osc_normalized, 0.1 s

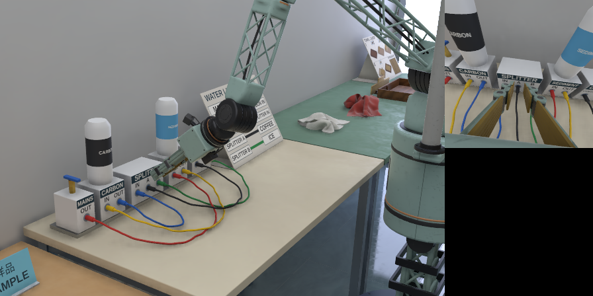R 657 623 117, 77 0 -64, -1 -100 -1, 29. Camera -370 1886 748, 51 -80 -32, -84 -55 2

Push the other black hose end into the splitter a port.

[-0.100, -0.003, 0.094, 0.004, 0.000, 0.004, 0.22]
